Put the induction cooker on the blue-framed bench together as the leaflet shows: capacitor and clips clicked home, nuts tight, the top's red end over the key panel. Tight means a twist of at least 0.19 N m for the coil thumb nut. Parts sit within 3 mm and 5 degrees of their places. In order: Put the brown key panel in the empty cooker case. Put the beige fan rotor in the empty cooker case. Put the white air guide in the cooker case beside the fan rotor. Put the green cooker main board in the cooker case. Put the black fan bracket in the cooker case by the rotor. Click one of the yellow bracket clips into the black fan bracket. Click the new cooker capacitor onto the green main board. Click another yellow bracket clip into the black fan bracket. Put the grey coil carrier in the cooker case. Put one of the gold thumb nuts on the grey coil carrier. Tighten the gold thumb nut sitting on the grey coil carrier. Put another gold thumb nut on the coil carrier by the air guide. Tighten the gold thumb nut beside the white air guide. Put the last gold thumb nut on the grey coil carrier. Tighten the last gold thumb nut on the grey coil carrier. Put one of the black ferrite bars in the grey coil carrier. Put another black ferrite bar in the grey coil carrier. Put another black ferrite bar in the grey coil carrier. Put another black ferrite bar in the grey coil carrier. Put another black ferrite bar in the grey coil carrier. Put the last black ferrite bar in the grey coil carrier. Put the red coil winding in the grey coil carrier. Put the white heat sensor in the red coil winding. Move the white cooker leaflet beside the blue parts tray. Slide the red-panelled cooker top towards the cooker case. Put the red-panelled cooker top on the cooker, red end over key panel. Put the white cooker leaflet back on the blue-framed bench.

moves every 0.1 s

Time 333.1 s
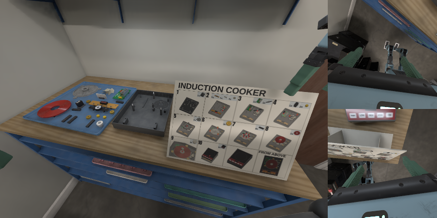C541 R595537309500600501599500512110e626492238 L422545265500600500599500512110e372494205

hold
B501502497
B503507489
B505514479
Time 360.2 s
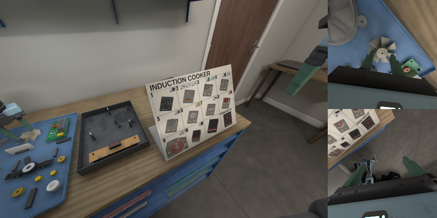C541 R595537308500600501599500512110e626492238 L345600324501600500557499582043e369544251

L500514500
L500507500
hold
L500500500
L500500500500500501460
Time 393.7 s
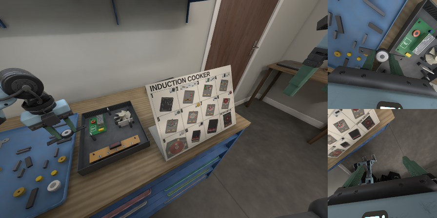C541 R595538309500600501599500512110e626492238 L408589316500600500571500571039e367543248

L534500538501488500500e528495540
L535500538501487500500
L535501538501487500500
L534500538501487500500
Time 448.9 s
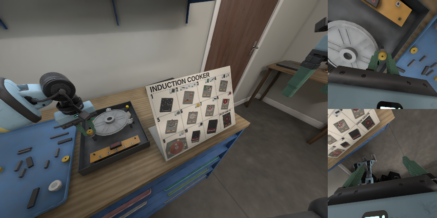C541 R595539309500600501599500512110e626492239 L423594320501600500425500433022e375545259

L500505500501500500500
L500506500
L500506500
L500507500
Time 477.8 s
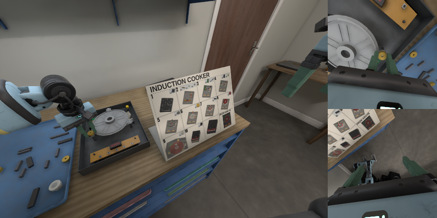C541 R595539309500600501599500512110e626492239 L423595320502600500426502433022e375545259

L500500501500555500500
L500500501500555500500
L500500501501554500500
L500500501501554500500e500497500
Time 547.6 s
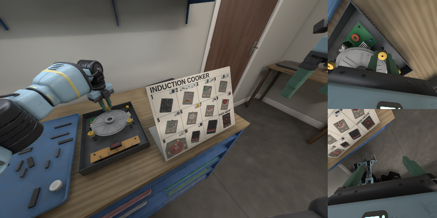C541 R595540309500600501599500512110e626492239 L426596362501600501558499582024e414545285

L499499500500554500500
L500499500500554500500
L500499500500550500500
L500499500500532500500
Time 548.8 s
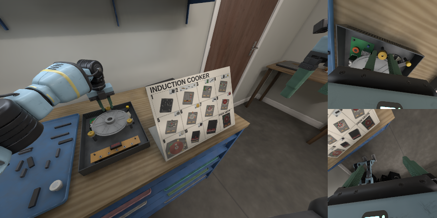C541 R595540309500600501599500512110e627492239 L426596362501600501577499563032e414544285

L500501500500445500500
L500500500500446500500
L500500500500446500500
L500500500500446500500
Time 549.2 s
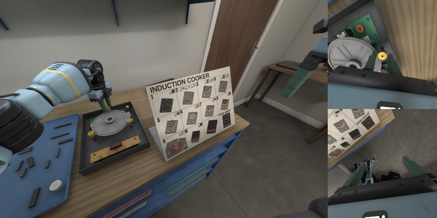C541 R595540309500600501599500512110e627492239 L426596362501600501507499600032e414545285

L500501500500446500500
L500501500500446500500
L500500500500445500500
L500499500500445500500
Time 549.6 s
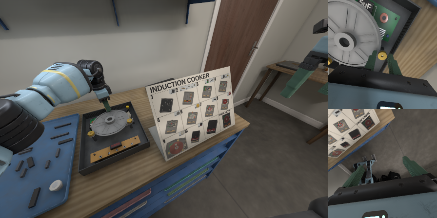C541 R595540309500600501599500512110e627492239 L426596362501600501432500573032e414545285

L500500500500446500500
L500500500500446500500
L500500500500446500500
L500500500500446500500
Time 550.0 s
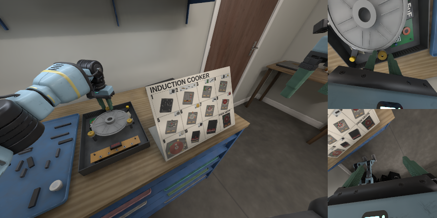C541 R595540309500600501599500512110e627492239 L426596362501600501400501502032e414545285

L500500500500446500500
L500500500500445500500
L500500500500445501500
L499500500500446501500
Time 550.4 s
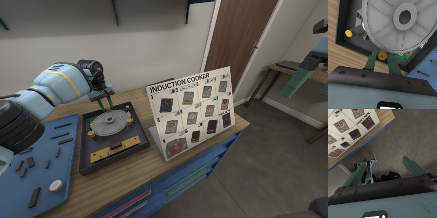C541 R595540309500600501599500512110e627492239 L426596362501600501430501428032e414545285

L500500500500446500500
L500500499500446500500
L500500499500446500500
L500500500500446500500
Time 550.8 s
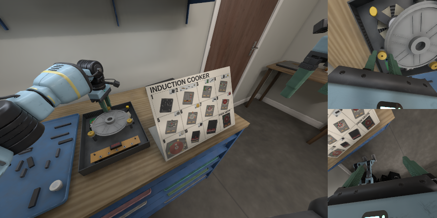C541 R595540309500600501599500512110e627492239 L426596362501600501504501400032e414545285

L500500500500446500500
L500500500500446500500
L500500500500445500500
L500500500500449500500
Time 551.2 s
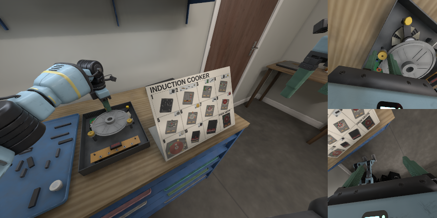C541 R595540309500600501599500512110e627492239 L426596362501600501575500434032e414546285

L500500500500468500500
hold
hold
L500500500500500500468
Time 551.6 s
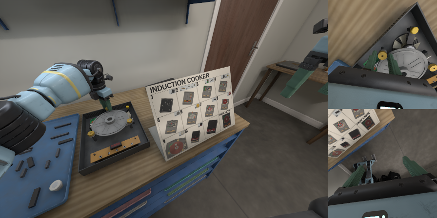C541 R595540309500600501599500512110e627492239 L426596362501600500586499449032e414546285

hold
hold
hold
L500500500500504500500
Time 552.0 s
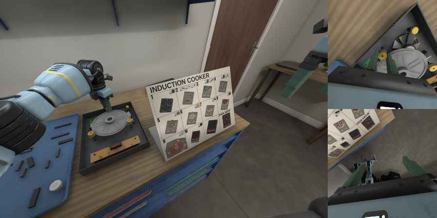C541 R595540309500600501599500512110e627492239 L426596362501600500586499449023e414546285

L500500500500523500500
L500500500500543500500
L500500500500552500500
L500500500500554500500
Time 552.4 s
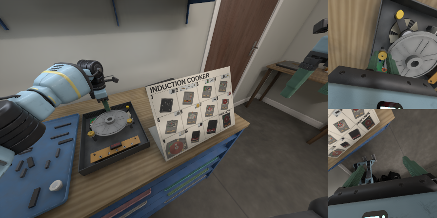C541 R595540309500600501599500512110e627492239 L426596362501600501540500408023e414546285

L500500500500555500500
L500500500500554500500
L500500500500554500500
L500500500500555500500
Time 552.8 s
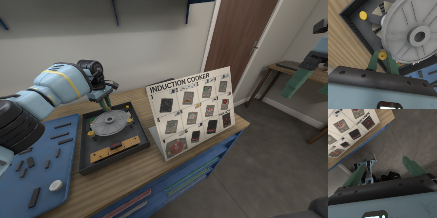C541 R595540309500600501599500512110e627492239 L425596362501600501460501408023e414545285

L500500500500554500500
L500500499500554500500
L500500499500554500500
L500499500500554500500
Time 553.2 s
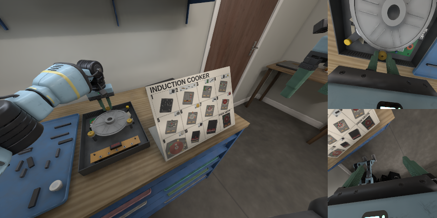C541 R595540309500600501599500512110e627492239 L426596362501600501406501465022e414545285

L500499500500555500500
L500499500500555500500
L500499500500554500500
L500499500500554500500
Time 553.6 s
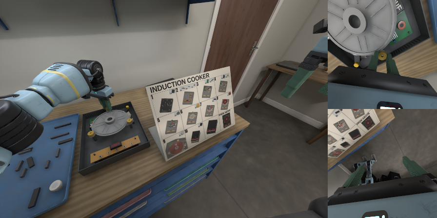C541 R595540309500600501599500512110e627492239 L426596362501600501410501544022e414545285

L500499500500555500500
L500499500500555500500
L500499500500554500500
L500499500500554500500
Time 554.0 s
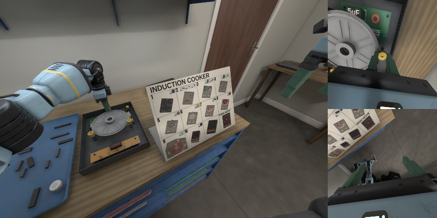C541 R595540309500600501599500512110e627492239 L426596362501600501471500596022e414545285

L500499500500555500500
L500499500500554500500
L500499500500554500500
L500499500500554500500
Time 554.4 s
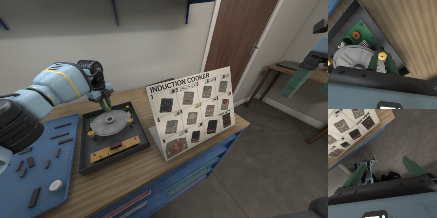C541 R595540309500600501599500512110e627492239 L426596362501600501549499587022e414545285

L500499500500555500500
L500499500500555500500
L500499499500554500500
L500499499500550500500
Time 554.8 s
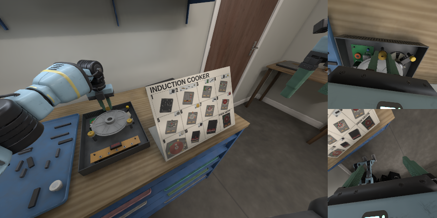C541 R595540309500600501599500512110e627492239 L426596362501600501597499524022e414544285

L500499499500532500500
hold
hold
hold
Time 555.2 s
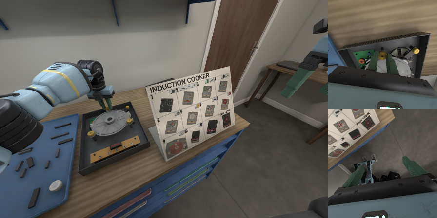C541 R595540309500600501599500512110e627492239 L426596362501600501600499506022e414544285

L500499500500478500510
L500499500500455500500
L500500499500446499500
L500501500500446499500
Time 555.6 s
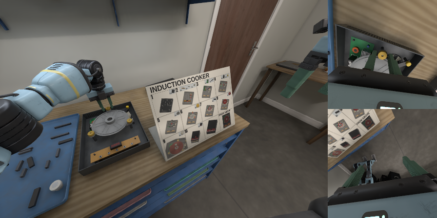C541 R595540309500600501599500512110e626492239 L425596362502600501577498563032e414544285

L500501500499446500500
L501500500499446500500
L500500500500445500500
L499500500500445500500
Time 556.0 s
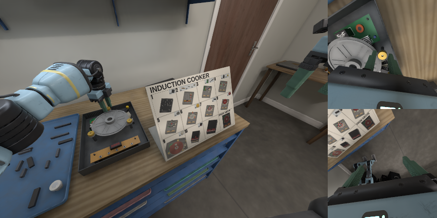C541 R595540309500600501599500512110e626492239 L426596362502600501507499600032e414545285

L499501500500446500500
L500500500500446500500
L500500500500446500500
L500500500500446500500
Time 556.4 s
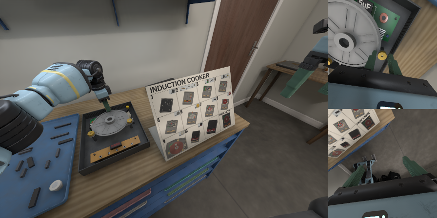C541 R595540309500600501599500512110e627492239 L425596362502600501433500574032e414545285

L500500500500446500500
L500500500500445500500
L500500500500446500500
L500500500500446500500
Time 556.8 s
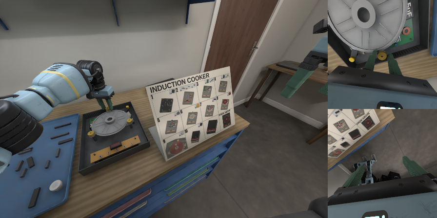C541 R595540309500600501599500512110e627492239 L425596362501600501400501502032e413545285

L500500500500446500500
L500500500500446500500
L500500500500445500500
L500500500500445500500
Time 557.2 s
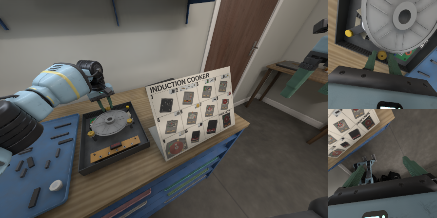C541 R595540309500600501599500512110e627492239 L425596362501600501430502428032e413545285

L501500500499446500500
L501500500499446500500
L500499500500446500500
L499500500500446500500
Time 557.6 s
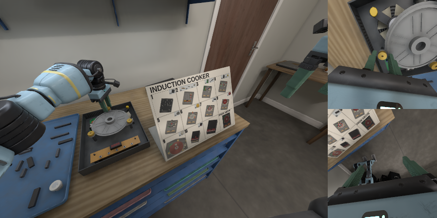C541 R595540309500600501599500512110e626492239 L426596362501600501504501400032e414545285

L500500499500446500500
L501500499500446500500
L500500500500445500500
L499500500499449500500
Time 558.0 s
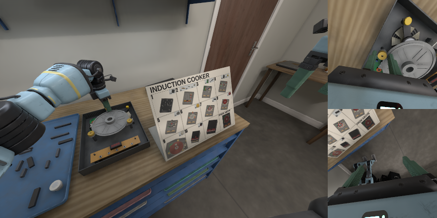C541 R595540309500600501599500512110e627492239 L426596362501600501575499434032e414546285

L500500500499468500500
L500500500500489500500
hold
L500500500500500500468
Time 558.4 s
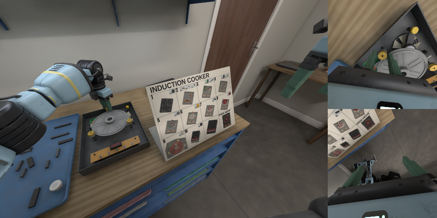C541 R595540309500600501599500512110e627492239 L426596362501600500586499449032e415546286

hold
hold
hold
L500500500500504500500
